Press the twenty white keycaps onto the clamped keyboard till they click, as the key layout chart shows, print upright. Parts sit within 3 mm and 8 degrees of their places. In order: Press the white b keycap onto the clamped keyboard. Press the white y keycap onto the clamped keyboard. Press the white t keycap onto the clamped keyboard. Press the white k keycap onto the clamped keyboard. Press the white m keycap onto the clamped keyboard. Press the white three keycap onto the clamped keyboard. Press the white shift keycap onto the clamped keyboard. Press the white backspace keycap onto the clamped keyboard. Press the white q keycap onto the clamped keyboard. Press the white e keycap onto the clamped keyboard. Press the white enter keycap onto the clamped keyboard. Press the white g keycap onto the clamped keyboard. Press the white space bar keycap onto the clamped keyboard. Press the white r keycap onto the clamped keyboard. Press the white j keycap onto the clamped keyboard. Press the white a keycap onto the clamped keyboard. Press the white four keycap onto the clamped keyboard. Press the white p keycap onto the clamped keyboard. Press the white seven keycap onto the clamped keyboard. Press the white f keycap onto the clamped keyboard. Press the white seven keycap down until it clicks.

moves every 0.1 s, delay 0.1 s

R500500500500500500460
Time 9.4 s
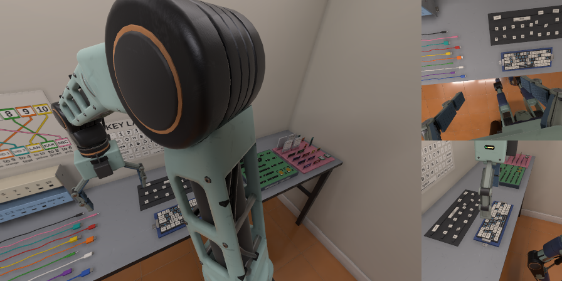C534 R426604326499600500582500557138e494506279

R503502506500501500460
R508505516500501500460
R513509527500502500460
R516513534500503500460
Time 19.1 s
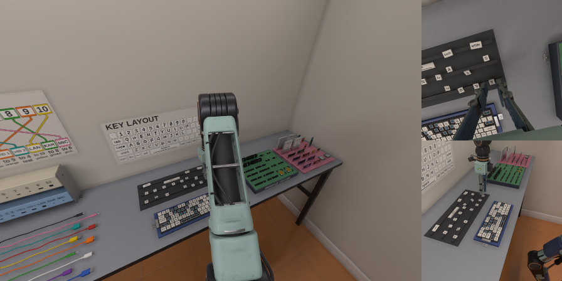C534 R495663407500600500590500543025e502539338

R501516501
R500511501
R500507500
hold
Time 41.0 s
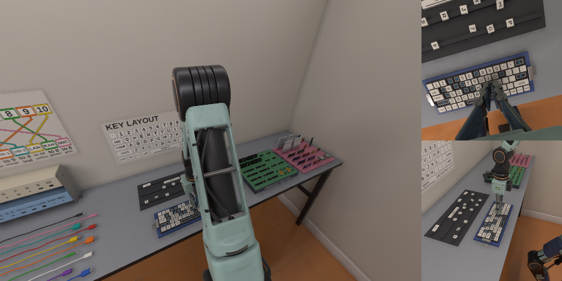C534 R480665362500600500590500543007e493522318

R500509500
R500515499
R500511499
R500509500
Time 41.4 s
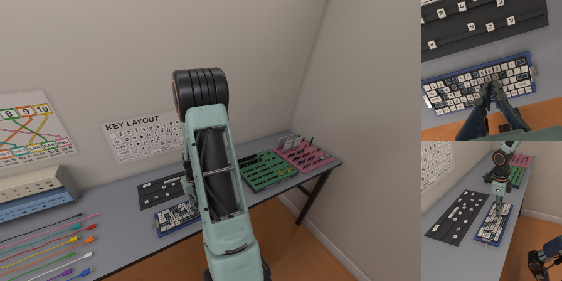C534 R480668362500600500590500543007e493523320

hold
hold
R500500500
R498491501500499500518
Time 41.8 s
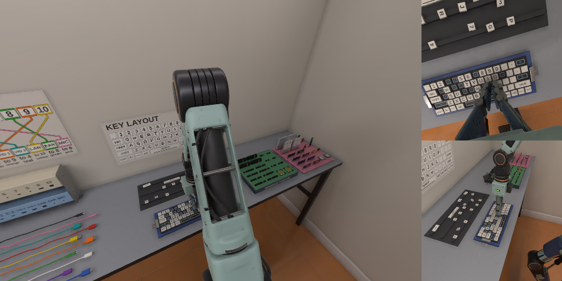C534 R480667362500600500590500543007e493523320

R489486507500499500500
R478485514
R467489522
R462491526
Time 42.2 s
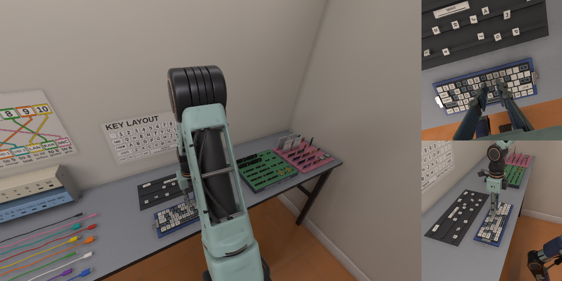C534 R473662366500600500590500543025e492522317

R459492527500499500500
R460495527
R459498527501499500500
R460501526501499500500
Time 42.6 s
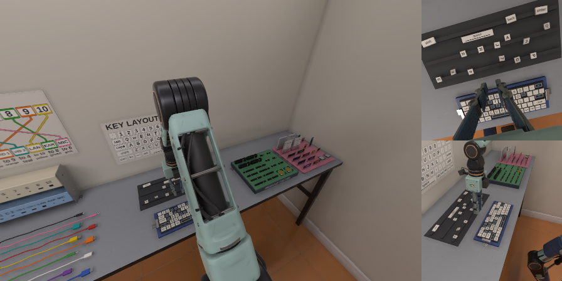C534 R455659378500600499590500544025e483527321

R460504526
R462506526500499501500
R467507522
R476507516
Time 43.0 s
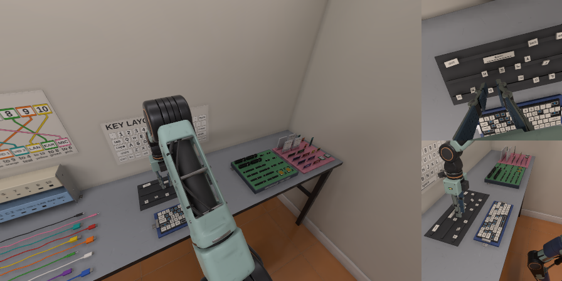C534 R438661389501600499589500546025e474539328

R487504508
hold
R501500500
hold
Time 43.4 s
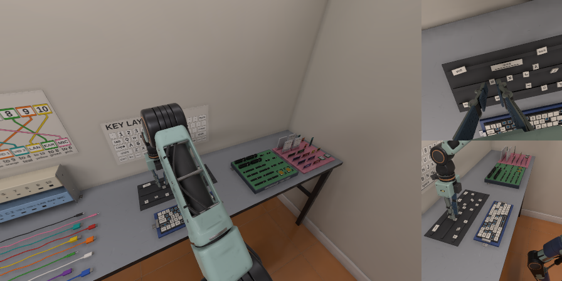C534 R433662392500600499589500546025e470544330

R500502501
R501507501501501500500
R501514501501502500500
R501515500
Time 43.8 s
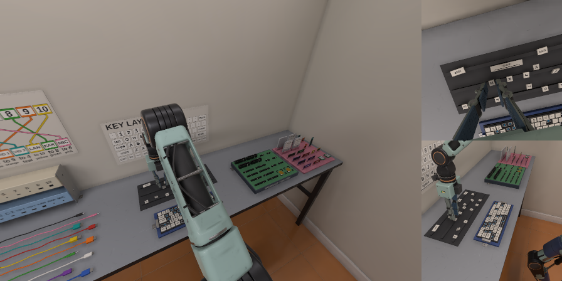C534 R433664393500600500589500545025e470545331

R500511501
R500506500
hold
R500501500500500500487
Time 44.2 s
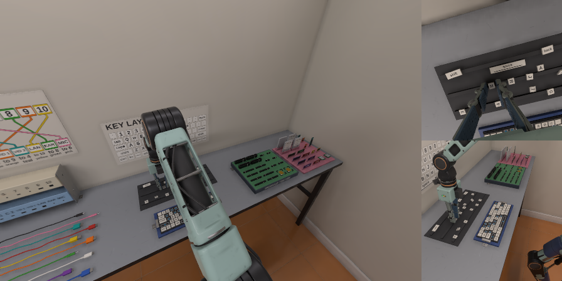C534 R433668393500600500590500544024e470547332

hold
hold
hold
R500499500
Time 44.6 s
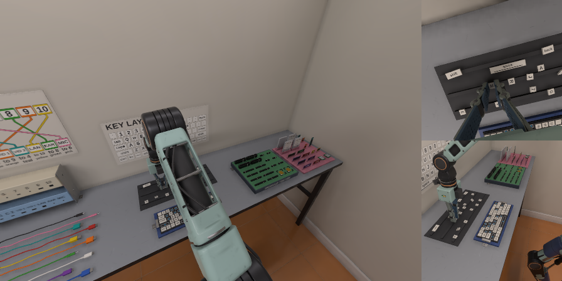C534 R433669393500600500590500544016e470547332

R500491500500500500494
R502484499
R511484491
R522488483
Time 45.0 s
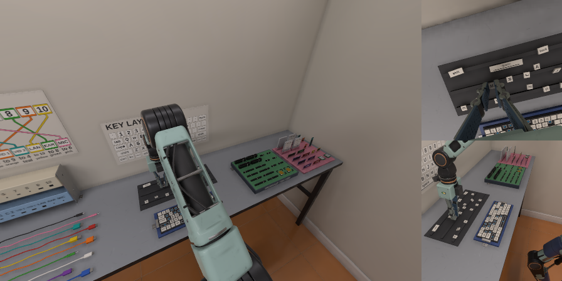C534 R434664392500600500590500544015e470545331

R532490475499501500500
R538492470
R540495469
R540496468
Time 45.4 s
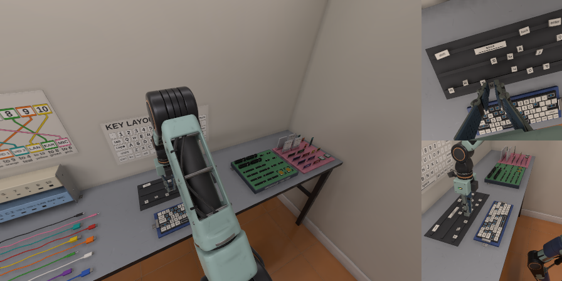C534 R449660381499600500590500543015e478533324

R540499469
R540503468
R540506469
R539508469
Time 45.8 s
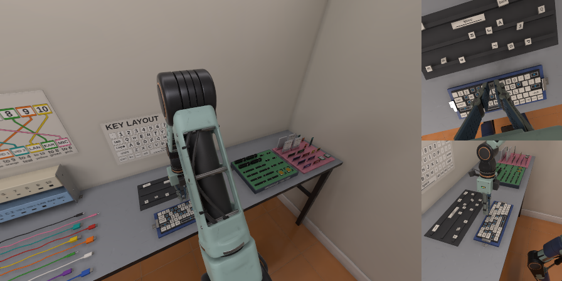C534 R467661367499600500590500543015e487523317

R532508474
R524507481
R513505490
hold
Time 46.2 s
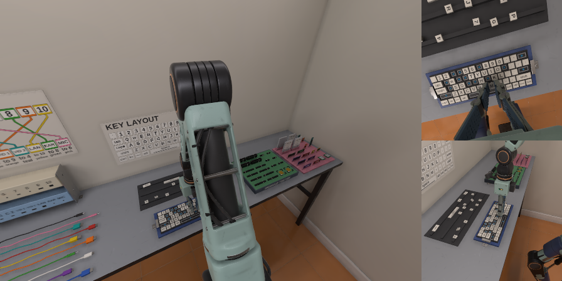C534 R480664357500600500590500543015e493519314

hold
hold
R500505500
R500509500
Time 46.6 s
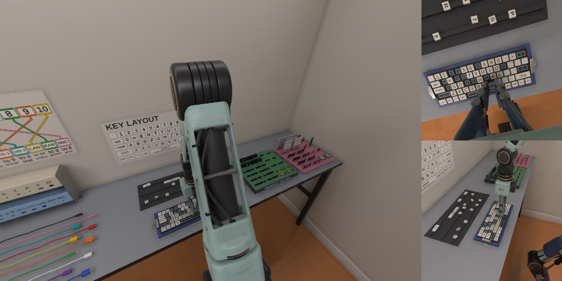C534 R480665357500600500590500543015e493519314

R500507500
R500503500500500500510
R500500500500500500505
hold
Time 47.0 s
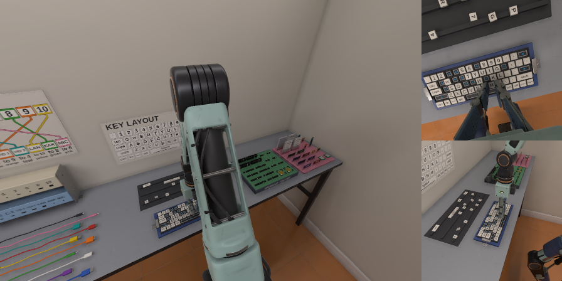C534 R480667357500600499590500543021e493521317

hold
hold
R500497500
R500494500500500500488
R500495500
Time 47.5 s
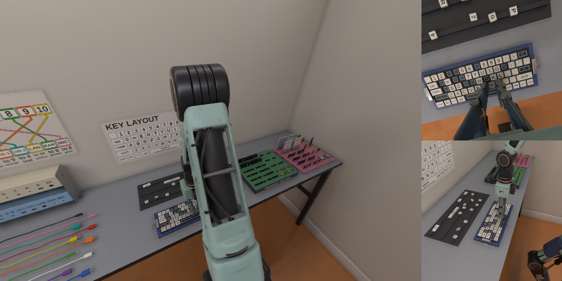C534 R480667357500600499590500543020e493521316

hold
hold
R500502500
R500509499
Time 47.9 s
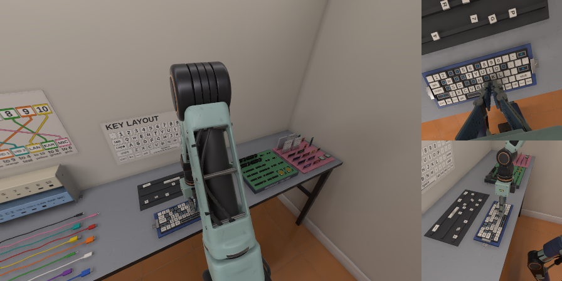C534 R480665357500600500590500543007e493520315

R500515499
R500511500
hold
hold
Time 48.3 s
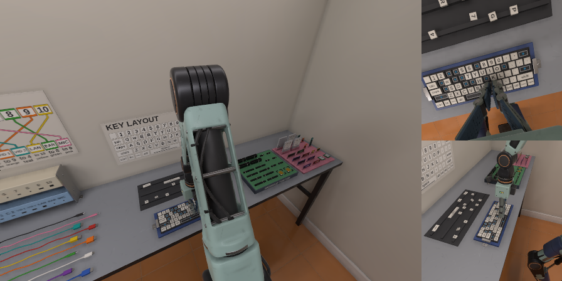C534 R480668357500600500590500543007e492521318

R500499500
R500491502501500500519
R500485512505500501500
R499484523508501503500
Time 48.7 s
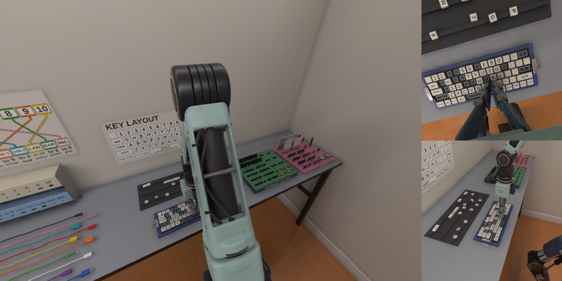C534 R480666357500600500590500543008e493520315

R498487533511501505500
R499488539514500506500
R499490542515500506500
R498494543515500507500
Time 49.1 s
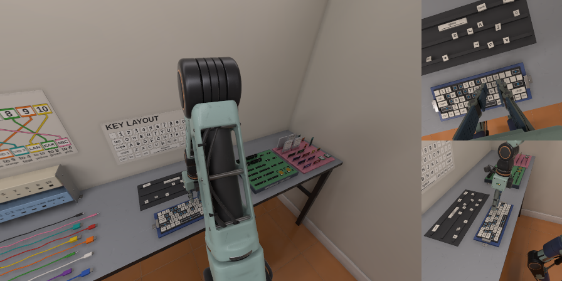C534 R479661368495599513590499543025e498518313

R498500542515500507500
R499503542516501507500
R498507542516501507500
R498510541515500506500
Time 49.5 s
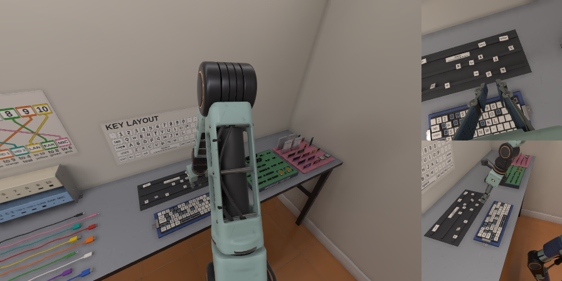C534 R479659389484591538591498542025e505521319

R498511534512500505500
R498510524509500504500
R499506513506500503500
hold
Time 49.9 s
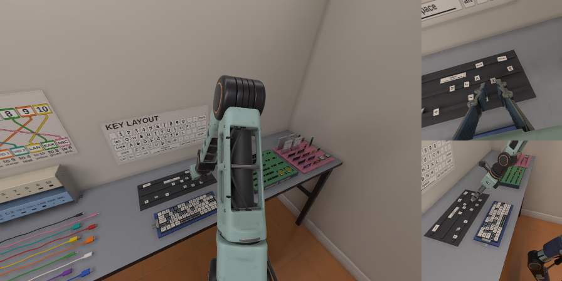C534 R478663403479583552591498541025e513529329

hold
hold
hold
hold
R500508505500500501500
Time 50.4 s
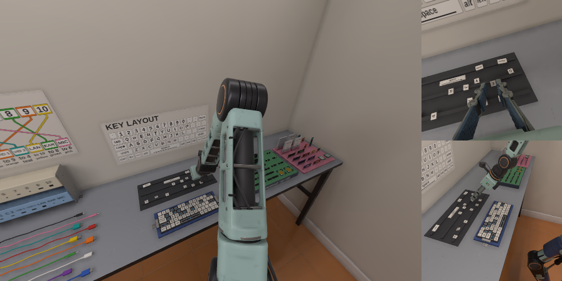C534 R478664405477580555591498541025e514530330

R499515510499499502500
R499515511
R498510507
R498505503
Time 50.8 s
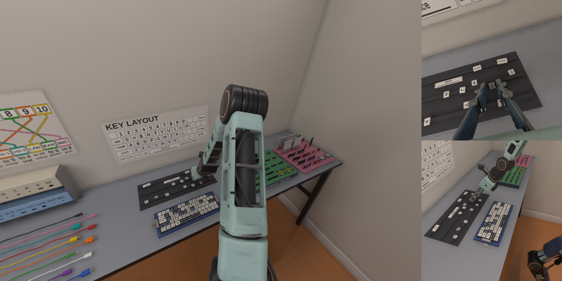C534 R478668408475580554591500542025e516535334

hold
hold
R500501501500501500486
hold
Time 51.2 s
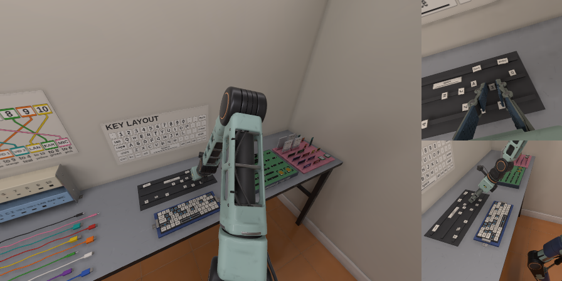C534 R477669409475580554591500542025e516536336

hold
hold
hold
hold
R500499500501500500494
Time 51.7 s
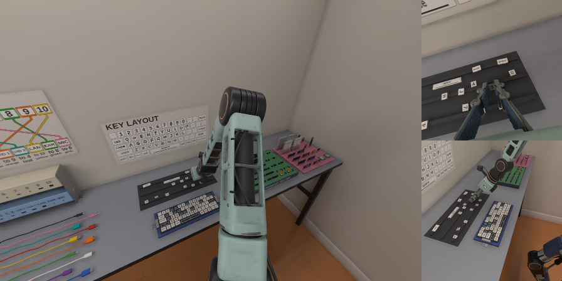C534 R477670409475580554591500542015e516536336

R500489500
R499479498499500500500
R493478488495500498500
R487484477492499496500
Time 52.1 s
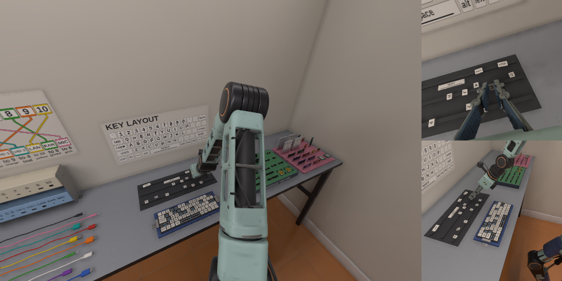C534 R477664408476581554591500541015e516533333

R482488467489499494500
R479490461486500493500
R477493458485500492500
R476496457485500492500
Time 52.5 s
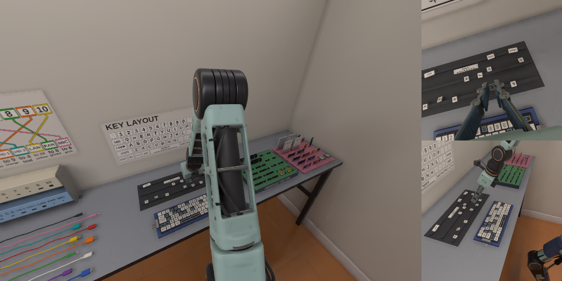C534 R468659393482591538591500542015e502524322

R476500457485500493500
R477504458484500493500
R478509459484500492500
R477512459485500493500
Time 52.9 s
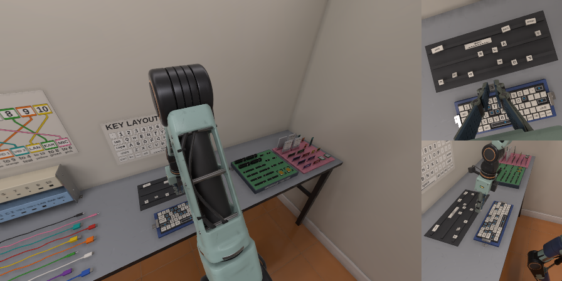C534 R458659374492598517590500543015e485521313

R481513465488500494500
R486511474491499496500
R493507486495499498500
hold
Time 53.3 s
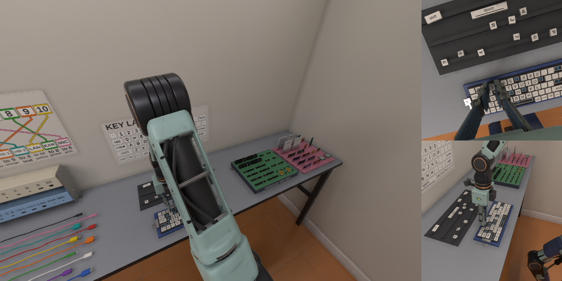C534 R451664361500600501590499543015e476525313

hold
hold
R500505500
R500509499
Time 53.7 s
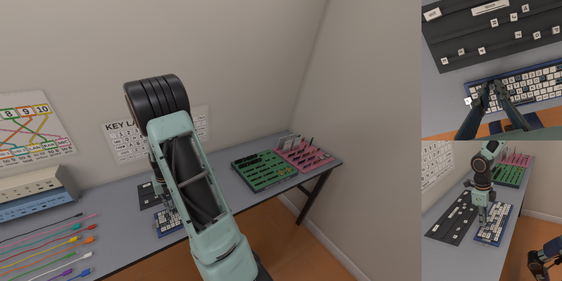C534 R451664360500600500590500543015e475525313

R500508499
R500503500500500500510
R500500500500500500505
hold
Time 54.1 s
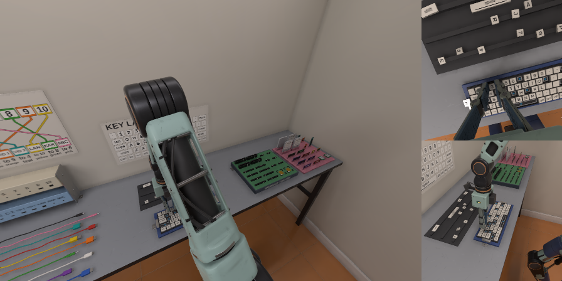C534 R451667360501600500590500543022e474526314

hold
hold
R501497498
R502494497500500500488
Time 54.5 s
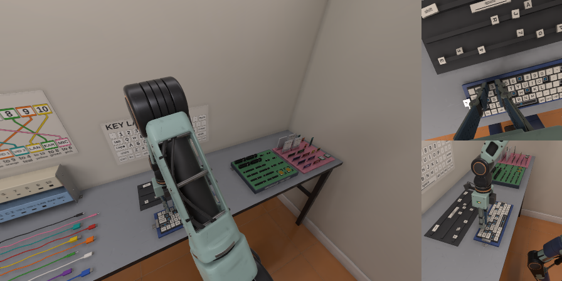C534 R451667359500600500590500543020e474526314

R501495498
hold
hold
R500502500
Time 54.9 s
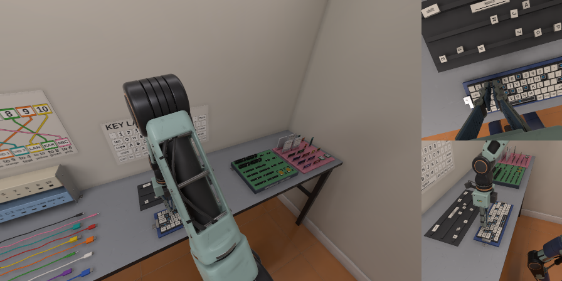C534 R451665359500600500590500543007e475525313

R501508500
R501515500
R500511499
R500509500
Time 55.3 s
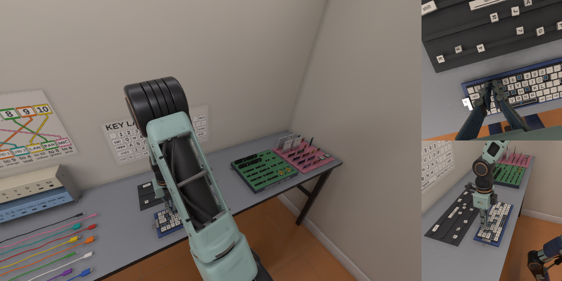C534 R451668359500600500590500543006e474526315

hold
hold
hold
R500500500
R499491501500500500540
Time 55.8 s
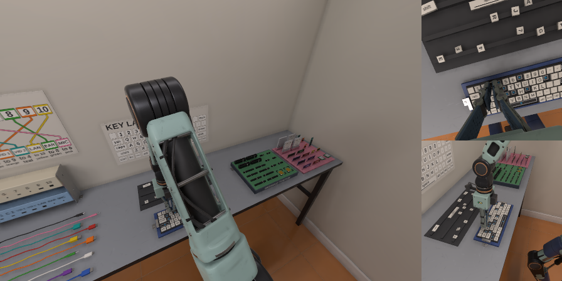C534 R451668359500600500590500543007e474527315

R490486509500500500540
R479485518501499500538
R470489526500498500500
R464490531500498500500
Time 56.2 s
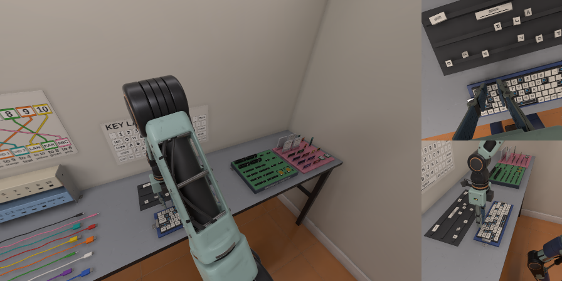C534 R447663363500600500590500544034e474526314

R463493533500498500500
R463496532500498500500
R462498533501498500500
R463501532501498501500
